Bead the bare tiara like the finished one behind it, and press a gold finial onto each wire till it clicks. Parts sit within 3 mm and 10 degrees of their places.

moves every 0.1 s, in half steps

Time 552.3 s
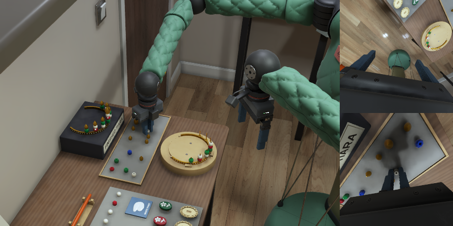C538 R486783581500600501574500567015e532700695 L561709492500600500469500595110e644669399

R502496501500500500495
hold
R502496501498500499495
R502494501
R501474503
R504452500
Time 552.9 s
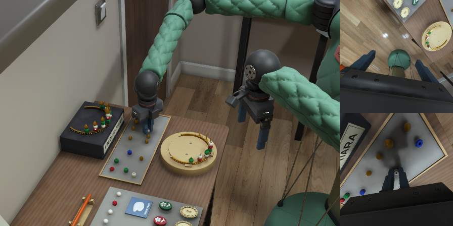C538 R486783581501600500574500567014e532700696 L561709492500600500469500595110e644669399

R517434494
R536432486502504501500
R558440474502506501500
R580452463500508500500e489486478
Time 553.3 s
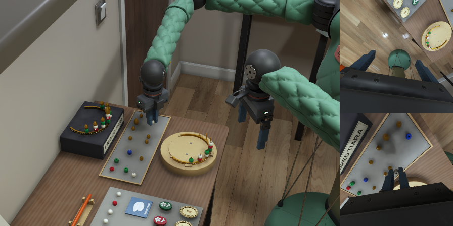C538 R493769578500600500576500565014e532695697 L561709492500600500469500595110e644669399

R591462457500510500500e488492476
R591466457500510500500e487494473
R593472458499510497500e486498466
R595474457499510497500
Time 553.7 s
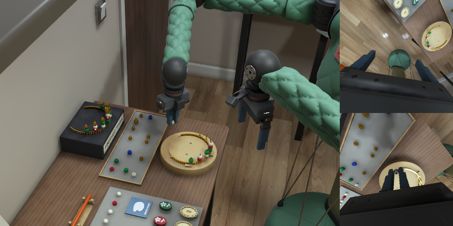C538 R509763570499600500579500561014e530692693 L561709492500600500469500595110e644669399

R597478458500510500500
R597482458500510500500
R595490457500510500500
R590498459500510500500
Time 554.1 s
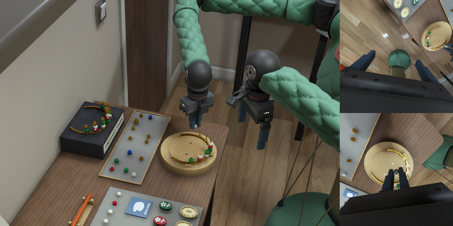C538 R531759560500600500584500554014e527693685 L561709492500600500469500595110e644669399

R574506467500508500500
R557510478499506497500
R531506489499504497500
R512500498
